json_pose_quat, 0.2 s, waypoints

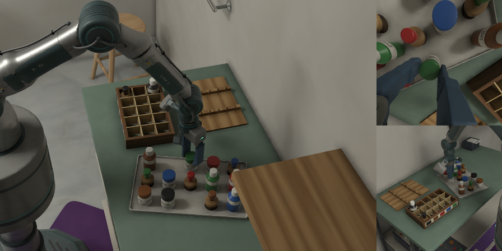R 562 -280 70, 0 0 -100, -15 99 0, 41. Base. Camera -156 -1238 1432, 42 56 -72, 82 -57 4
{"arm": {"position": [0.562, -0.280, 0.070], "rotation": [0.001, -0.076, 0.997, 0.000], "gripper": 0.041}, "base": [0.000, 0.000, 0.000]}

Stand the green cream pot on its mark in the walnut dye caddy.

{"arm": {"position": [0.556, -0.259, 0.091], "rotation": [0.000, -0.076, 0.997, 0.001], "gripper": 0.037}}
